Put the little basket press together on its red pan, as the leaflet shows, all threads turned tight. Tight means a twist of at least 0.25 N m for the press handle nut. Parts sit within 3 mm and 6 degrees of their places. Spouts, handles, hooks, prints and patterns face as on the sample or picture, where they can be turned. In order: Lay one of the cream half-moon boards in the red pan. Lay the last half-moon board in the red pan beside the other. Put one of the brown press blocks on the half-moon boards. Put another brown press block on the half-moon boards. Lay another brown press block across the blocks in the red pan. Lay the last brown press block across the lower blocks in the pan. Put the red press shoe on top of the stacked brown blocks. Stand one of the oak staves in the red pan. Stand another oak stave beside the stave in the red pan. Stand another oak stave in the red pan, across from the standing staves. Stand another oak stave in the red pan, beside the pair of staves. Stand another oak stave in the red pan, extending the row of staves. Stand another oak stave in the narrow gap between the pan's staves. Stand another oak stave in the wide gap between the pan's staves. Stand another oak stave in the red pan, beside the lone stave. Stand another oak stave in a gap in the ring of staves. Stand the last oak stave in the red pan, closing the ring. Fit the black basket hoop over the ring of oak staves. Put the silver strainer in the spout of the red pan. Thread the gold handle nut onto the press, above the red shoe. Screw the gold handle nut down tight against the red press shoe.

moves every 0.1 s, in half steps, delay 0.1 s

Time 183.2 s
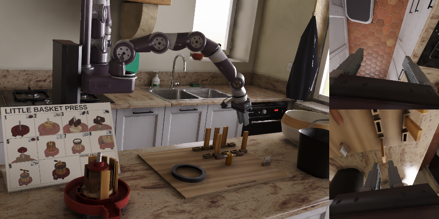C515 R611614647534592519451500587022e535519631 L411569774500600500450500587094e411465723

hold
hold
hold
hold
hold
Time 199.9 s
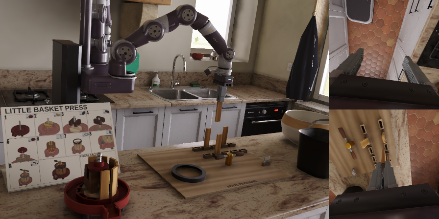C515 R576588650501600500458500591008e520490638 L411569774500600500450500587094e411465723

R443494403498540501500
R439510401498540501500
R438514404500540500500
R435516406498540501500
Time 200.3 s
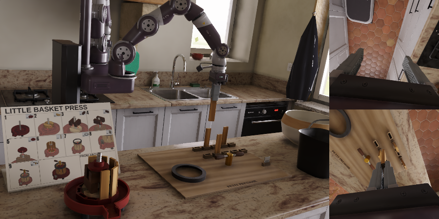C515 R565585630501600500484500599008e513481628 L411569774500600500450500587094e411465723

R431516407498540501500
R426516408498540501500
R423516410498542501500
R418516414498542501500
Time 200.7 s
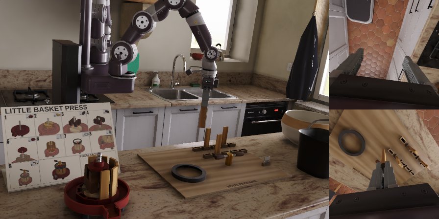C515 R552588612501600500512499599008e507477618 L411569774500600500450500587094e411465723

R415516416498540501500e474486450
R413514420498538501500
R411516421498538501500
R408516423498538501500
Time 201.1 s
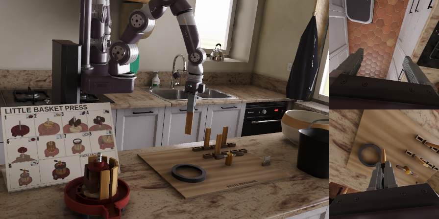C515 R535592594501600500540499592008e501474608 L411569773500600500450500587094e411465723

R406514427498538501500
R402514430498538501500
R402514433498538501500
R404514431498536501500
